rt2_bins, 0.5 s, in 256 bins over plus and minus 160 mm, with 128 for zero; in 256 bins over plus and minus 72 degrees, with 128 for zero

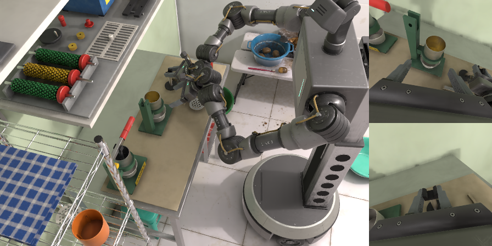R 702 -251 110, 86 -29 -42, -32 -95 0, 32. L 635 -26 191, 77 -2 -64, -3 -100 0, 92. Base. Camera 379 970 1371, 13 -58 -80, -99 -12 -7

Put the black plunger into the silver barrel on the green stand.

0 132 143 186 128 129 143 200 128 128 128 128 128 128 41 128 128 128
